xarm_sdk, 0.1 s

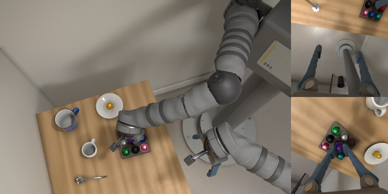R 594 -289 67, 0 -1 -100, 20 -98 1, 23. L 491 -24 229, 0 0 -100, -51 -86 0, 124. Camera 757 -86 1228, -27 -23 -94, -66 75 1
right.set_servo_cartesian([594.2, -288.9, 66.6, 179.7, 0.2, 11.5])
right.set_gripper_position(159)
left.set_servo_cartesian([491.0, -24.1, 229.3, 180.0, 0.0, -30.6])
left.set_gripper_position(850)

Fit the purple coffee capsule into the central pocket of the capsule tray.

right.set_servo_cartesian([593.4, -284.6, 49.4, 179.9, 0.1, 11.4])
right.set_gripper_position(134)
left.set_servo_cartesian([491.1, -24.2, 229.2, 180.0, 0.0, -30.6])
